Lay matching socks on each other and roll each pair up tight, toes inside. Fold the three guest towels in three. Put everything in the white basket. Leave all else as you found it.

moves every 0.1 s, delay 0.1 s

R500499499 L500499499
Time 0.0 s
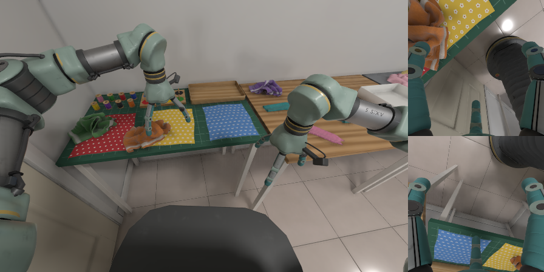C546 R557603320500600500400500504142t500418647i571541647m429541647e620557293 L465589358500600500600500496142t500582647i571459647m429459647e407537318 E502546

E491499
E468495
E435490
E400484
E373480
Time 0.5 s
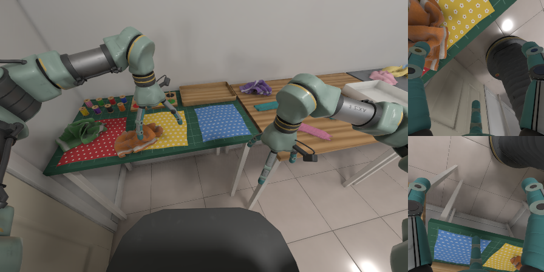C546 R552603323500600500400500498142t500418647i571541647m429541647e617557299 L457589356500600500600500502142t500582647i571459647m429459647e402538312 E497545

E358478
E358478
E372480
E401485
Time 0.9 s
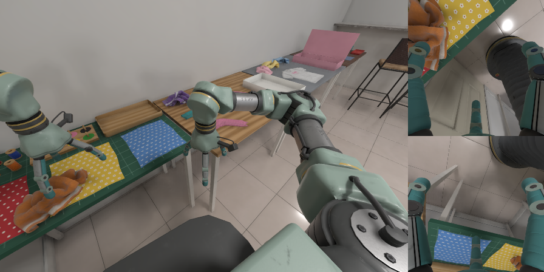C541 R503610339500600500413500451142t500418647i571541647m429541647e571564349 L404596322500600500587500550142t500582647i571459647m429459647e377544257 E466540

E438491
hold
hold
hold
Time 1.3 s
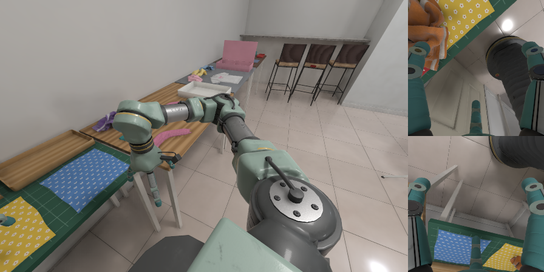C538 R460606327500600500440500420142t500418647i571541647m429541647e518560364 L376592272500600500560500580142t500582647i571459647m429459647e377541202 E446537

hold
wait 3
B501497500
B503493500
B505487501
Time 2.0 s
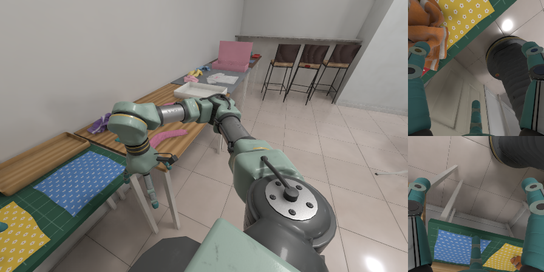C537 R457606326500600500442500419142t500418647i571541647m429541647e515560364 L375592269500600500558500582142t500582647i571459647m429459647e377541199 E446537

B507481501
B509475501
R502499501 L502498501 B511469501
B513464501
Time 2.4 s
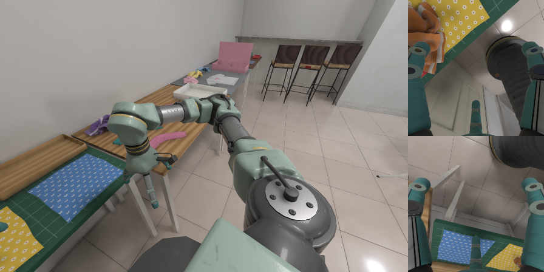C538 R458608327500600500442500419142t500418647i571541647m429541647e515562365 L375594270500600500558500582142t500582647i571459647m429459647e378543200 E446537

B515459502
B517455502
B518451502
B519447502
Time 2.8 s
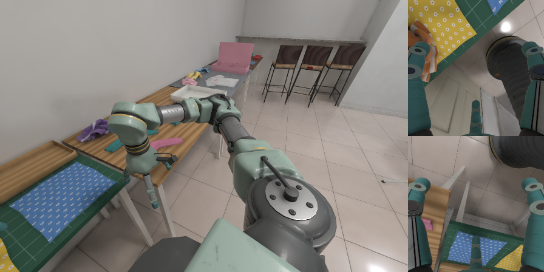C537 R457610332500600500442500418142t500418647i571541647m429541647e514564370 L375596274500600500557500582142t500582647i571459647m429459647e378545205 E446537

B521442502
B523438502
B524435502
B525433503
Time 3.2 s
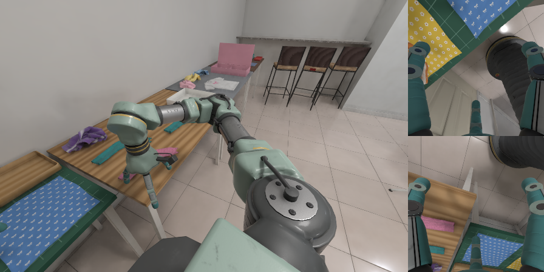C537 R457606330500600500442500418142t500418647i571541647m429541647e514561369 L374593273500600500558500582142t500582647i571459647m429459647e377541203 E446537

B526430503
B526428503
B526427503
B527426503
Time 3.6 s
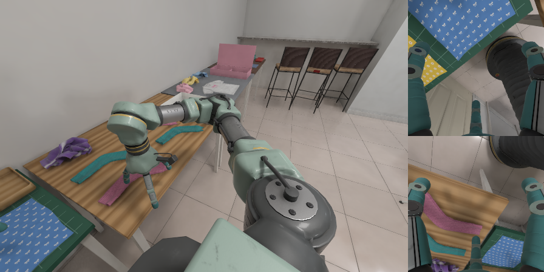C537 R458601332500600500442500419142t500418647i571541647m429541647e516555370 L376587276500600500558500581142t500582647i571459647m429459647e378535206 E446537

B528425503
B528424502
B528425503
B528425503
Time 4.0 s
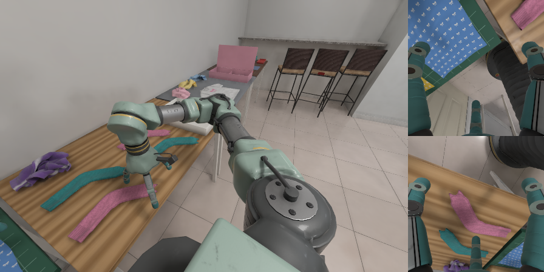C538 R457606330500600500442500419142t500418647i571541647m429541647e514560368 L374592272500600500558500582142t500582647i571459647m429459647e377540202 E446537

B527427503
B526428502
B525430502
B525432503
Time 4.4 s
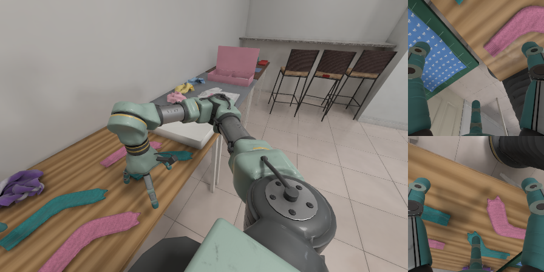C538 R456607329500600500442500418142t500418647i571541647m429541647e513561367 L374593272500600500558500582142t500582647i571459647m429459647e376541202 E446537

B524435503
B523438503
B521442502
B520446502
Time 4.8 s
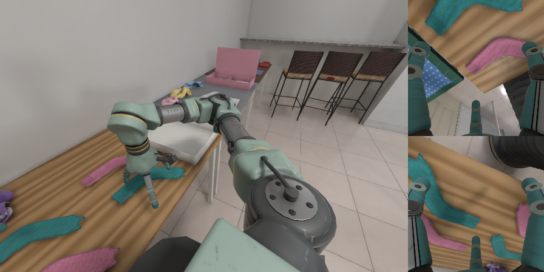C537 R459606330500600500442500419142t500418647i571541647m429541647e516560368 L376592273500600500558500581142t500582647i571459647m429459647e378540203 E446537

B518450502
B517454502
B515459502
B513465501
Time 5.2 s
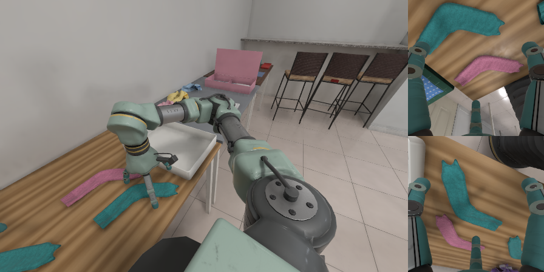C537 R459606329500600500441500420142t500418647i571541647m429541647e517560366 L376592274500600500559500581142t500582647i571459647m429459647e377540203 E446537

B511470501
B509475501
B507480501
B505486500
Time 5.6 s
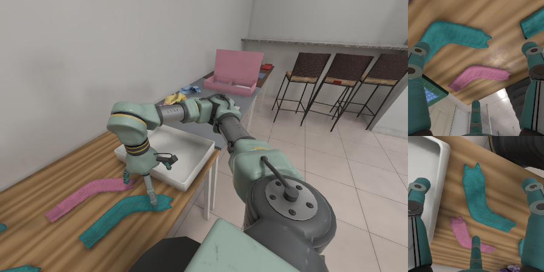C538 R455608326500600500442500419142t500418647i571541647m429541647e512562363 L372594269500600500558500582142t500582647i571459647m429459647e375542198 E446537

B503492500
hold
hold
hold
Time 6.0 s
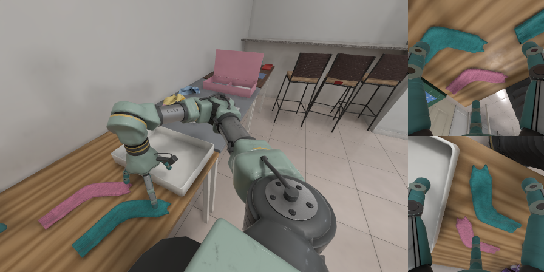C537 R458606328500600500442500419142t500418647i571541647m429541647e515560366 L375592271500600500558500582142t500582647i571459647m429459647e378541201 E446537

L501499499
hold
hold
hold
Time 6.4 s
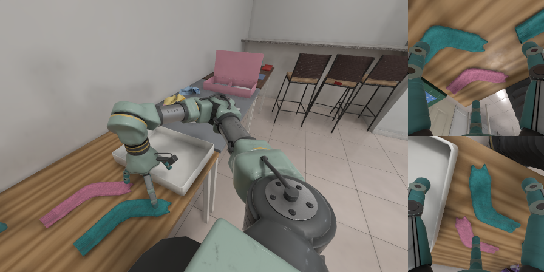C537 R451607326500600500442500419142t500418647i571541647m429541647e508561365 L369593270500600500558500582142t500582647i571459647m429459647e371541200 E446537

hold
hold
E505501
E524506
E554513
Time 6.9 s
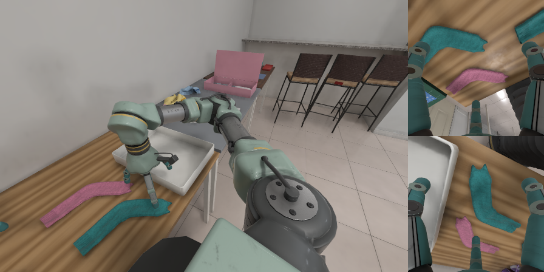C537 R451607326500600500442500419142t500418647i571541647m429541647e509561364 L369593270500600500558500581142t500582647i571459647m429459647e371541200 E446537

E590522
E620530
E640535
E645537
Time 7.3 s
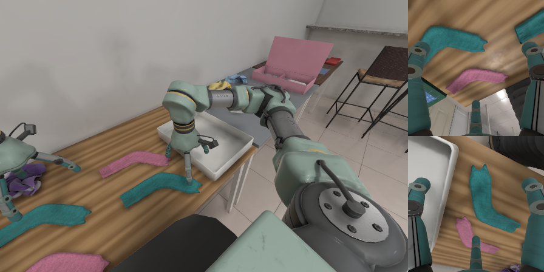C541 R490606338500600500422500438142t500418647i571541647m429541647e555560358 L395592306500600500578500562142t500582647i571459647m429459647e378541238 E466542

E635534
E612528
E576519
hold
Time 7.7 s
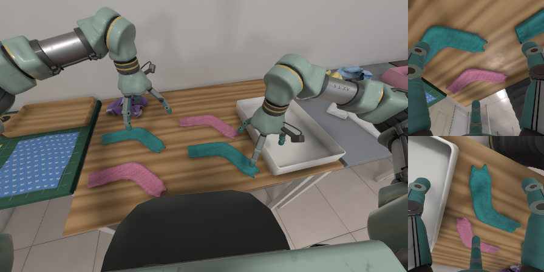C550 R544601327500600500401500490142t500418647i571541647m429541647e610555310 L446588352500600500599500511142t500582647i571459647m429459647e395536303 E497550

hold
hold
hold
hold
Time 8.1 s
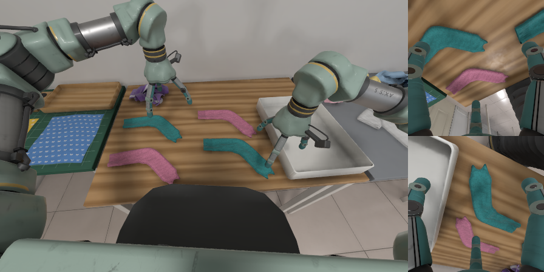C552 R560600319500600500400500505142t500418647i571541647m429541647e623554291 L468586358500600500600500495142t500582647i571459647m429459647e410534318 E503552

hold
R499499499t500501500i499500500m501500500 L499499499t500499500i499501500m501501500
R494499501500498500500t500509500i492496500m508496500 L496499500t500491500i492505500m508505500
R487499504500496500500t500512500i490494500m510494500 L492499501t500488500i490506500m510506500
R478499507500493500500t500511500i491494500m509494500 L486499502500499500500t500489500i490506500m510506500
R471499510500490500500t500508499i491495499m509495499 L482500503t500492500i491505500m509505500
R465499513500488500500t500506500i491495500m509495500 L478501503500498500500t500494500i490505500m510505500
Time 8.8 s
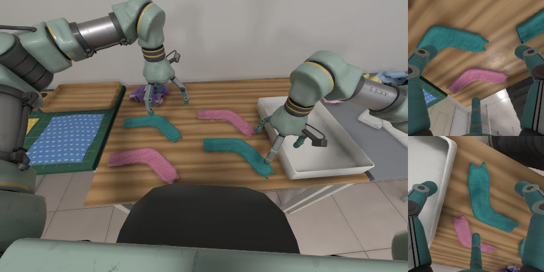C552 R557600320500600500400500502126t500429647i561535647m439535647e621554294 L466586358500600500600500495126t500571647i561465647m439465647e409534318 E503552

R461499514500486500500t500505500i491495500m509495500 L476502504t500495500i490505500m510505500
R459500515500486500500t500506500i490494500m510494500 L474502504500498500500t500495500i490505500m510505500
R459500515501485500500t500507500i490494500m510494500 L474503505t500493500i490506500m510506500
R459500515501485500500t500508500i490494500m510494500 L474504505500498500500t500492500i490506500m510506500
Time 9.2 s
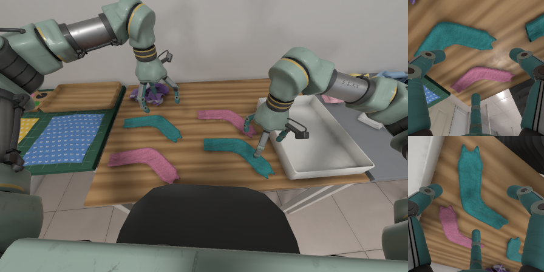C552 R546600324500600499401500488105t500436647i551530647m449530647e611553302 L459586360500600500600500497105t500564647i550471647m450471647e405534316 E503552

R460500514501485500500t500508500i490494500m510494500 L475505505t500492500i490506500m510506500
R460501514500485500500t500508500i490494500m510494500 L476506505500498500500t500492500i490506500m510506500
R461501514500486500500t500508500i490494500m510494500 L476506505t500492500i490506500m510506500
R461502514500486500500t500508500i489494500m511494500 L477507505501498500500t500491500i490506500m510506500
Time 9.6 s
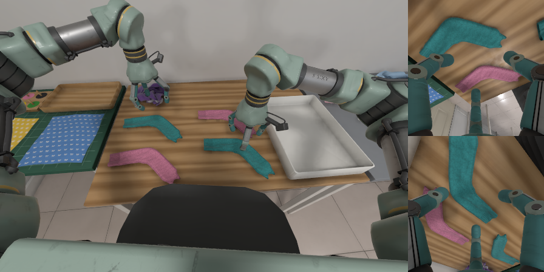C552 R534600329500600500404500473081t500446647i539523647m461523647e600552310 L452588362500600499600500499081t500554647i539477647m461477647e401535313 E503552

R462502514501486501500t500511500i489494500m511494500 L477507505t500490500i489506500m511506500
R463502513501485501500t500512500i495497500m505497500 L477508505t500488500i495503500m505503500
R464502513501485501500t500512500i495497500m505497500 L478509504500498500500t500488500i495503500m505503500
R464502513500485500500t500512500 L478510505t500487500
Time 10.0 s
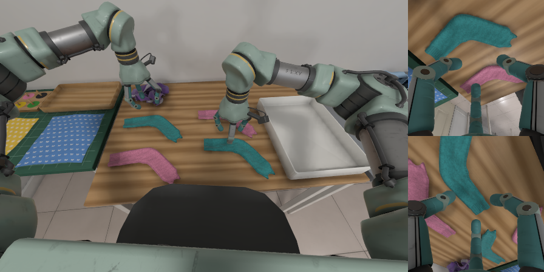C552 R522601334500600500409500458055t500458647i528516647m472516647e589551315 L444591364500600500600500500056t500543647i528484647m472484647e397537311 E503552

R464503513500485500500t500503499i494496498m506496498 L479511505500498500500t500497499i494504498m506504498
R465503513500485500500t500510497i484491494m516491494 L479511505t500490497i484509494m516509494
R466504513501485500500t500502499i498499499m502499499 L479511505500498501500t500496499i497502499m503502499
R467503512501485500500t500510498i491495497m509495497 L479511505t500488497i491506496m509506496
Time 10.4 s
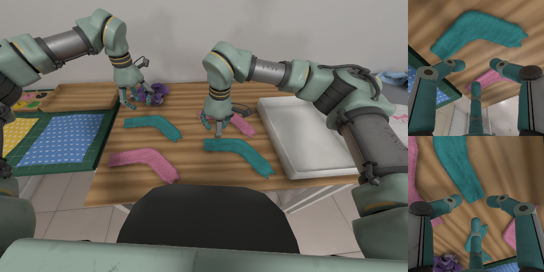C552 R511602339500600499417500444039t500468646i522512645m478512645e578550319 L438594366501600500600499502039t500532646i521488645m479488645e394539310 E503552

R467504512501486501500t500500502i508505503m492505503 L480511505t500501501i508495503m492495503
R467504512500486501500 L481512505501498500500
R467505512500486501500 L481513505t500505502
R468505512500485500500 L481514505500498500500
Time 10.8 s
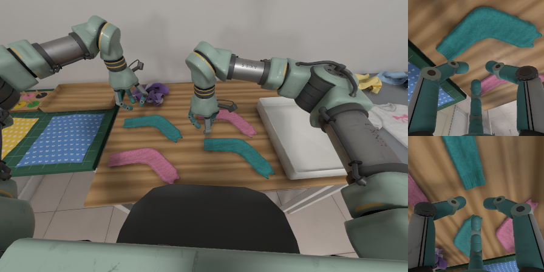C552 R500604343500600500427500432035t500473646i521512646m479512646e567549321 L431598368500600500600500504035t500527646i521488645m479488645e393540308 E503552

R469505512501485500500 L481513505
R469505511501485500500 L482513505500498500500i501500500m499500500
R470506511501485500500 L482514505
R470506511501485501500 L482514505
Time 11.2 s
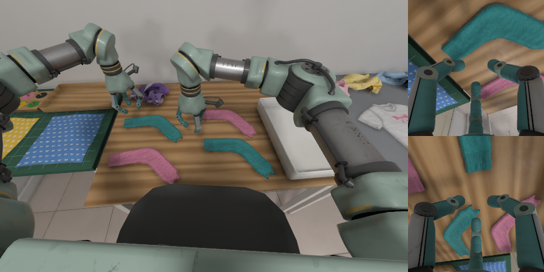C552 R490606347500600500438500421041t500471647i525514646m475514646e556549321 L425603370500600500600500506042t500529646i524486647m476486647e391543307 E503552

R470507511500485501500 L482515505500498500500
R471508511500485501500 L482516505500497500500
R471511510500485500500 L483517505500496501500
R472516510501486500500 L484519505501496501500
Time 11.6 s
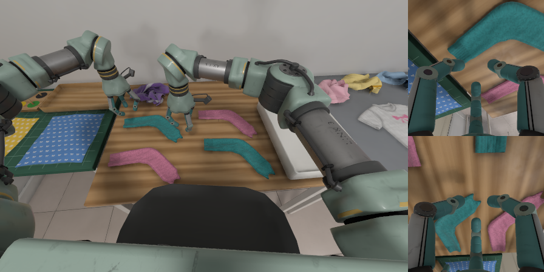C552 R481608351500600500452500412041t500471647i525515646m475515646e545549321 L419608372501600500600500508042t500529646i525486646m475486646e390546307 E503552

R473521509501486500500 L484522505501495501500
R475524509501486500500 L486523504501495500500
R478524508500487500500 L487522504500495500500
R482521506500489500500 L490519503
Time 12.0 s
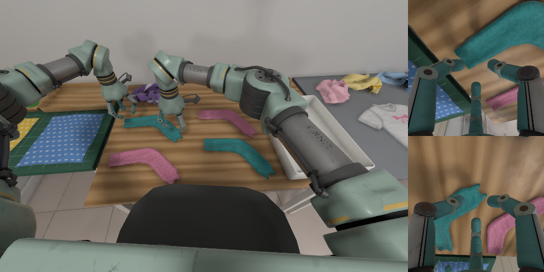C552 R472614354500600500466500406041t500471647i525515646m475515646e533552319 L414615374500600500599500513042t500529646i525486646m475486646e390550307 E503552

R487516504501492501500 L492515503500497500500
R492510502501495501500 L496509501
hold
L500500499
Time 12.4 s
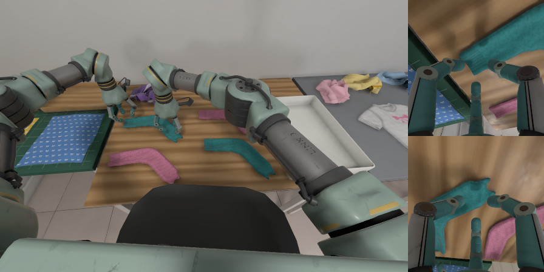C552 R467621356500600500476500403041t500471647i525515646m475515646e525555316 L411621375500600500599500516042t500529646i525486646m475486646e391553307 E503552

hold
hold
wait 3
R502497498 L502497498
R503497497 L502496497
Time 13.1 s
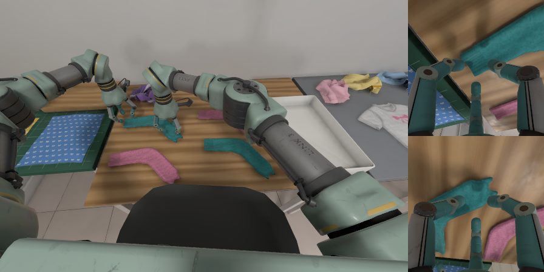C552 R466621356500600500477500403041t500471647i525515646m475515646e525556316 L411621375500600500599500517042t500529646i525486646m475486646e391553307 E503552

hold
hold
hold
hold
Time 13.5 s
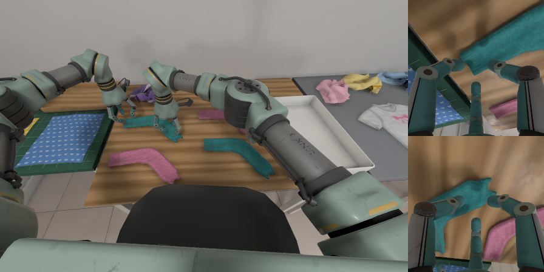C552 R467621356500600500477500403041t500471647i525515646m475515646e525555316 L411621375500600500599500517042t500529646i525486646m475486646e391553307 E503552

L501499499
R502500499 L501501499
R502503499 L501503499
R502505500 L502504498
R502505499 L501505498
R502505499 L501505498
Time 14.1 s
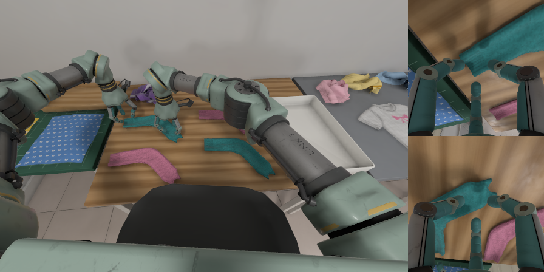C552 R467622356500600500477500403041t500471647i525515646m475515646e525556316 L411622375500600500599500517042t500529646i525486646m475486646e391553307 E503552

R502505499 L501505498
R502506499 L501505498
R502506500 L501505498
R502505499 L501505499
